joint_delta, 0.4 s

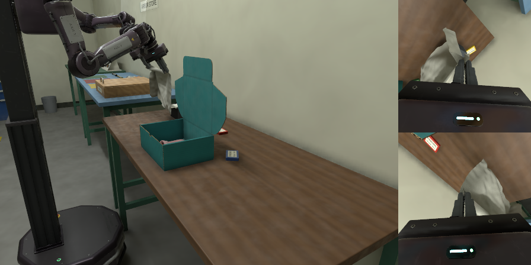R joints 10 9 -18 110 -37 -86 8, 533 -106 298, 51 1 -86, -65 66 -38, 2. L joints 58 44 -70 108 -72 -47 81, 532 149 298, 51 -1 -86, 72 55 42, 3. Torso joints 945. Base. Camera 22 -1385 446, 45 83 -33, 88 -48 0

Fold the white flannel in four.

R499496505499494491491499 L505504495498496506467502 B500500500
